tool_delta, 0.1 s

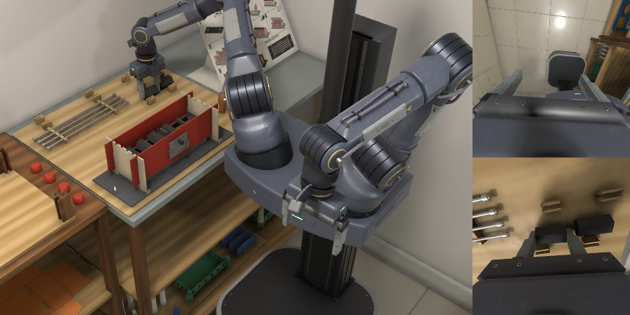R -274 1146 1703, 0 100 -1, 72 0 70, 54. L 168 902 834, 0 100 0, -77 0 64, 110. Base. Camera 1178, 1 64 76, 100 -2 0

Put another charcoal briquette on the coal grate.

R499500494500500500490 L500500500500500500500
